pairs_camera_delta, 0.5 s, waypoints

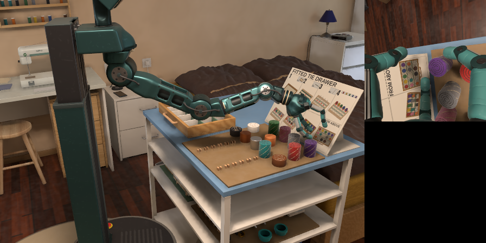R 519 31 1394, 60 79 10, -73 48 49, 67, tips 0 -41 152, 36 21 152, -37 21 152. Base. Camera 724, -3 -92 -39

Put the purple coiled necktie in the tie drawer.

position x=+12 y=+19 z=+16 rotation rx=+0.0 ry=-2.7 rz=-2.3 grip=+1 thumb thumb_x=+0 thumb_y=-1 thumb_z=-1 index index_x=+0 index_y=+0 index_z=+0 middle middle_x=-1 middle_y=+0 middle_z=+1 | base forward=+0 left=+0 turn_left=+0.0
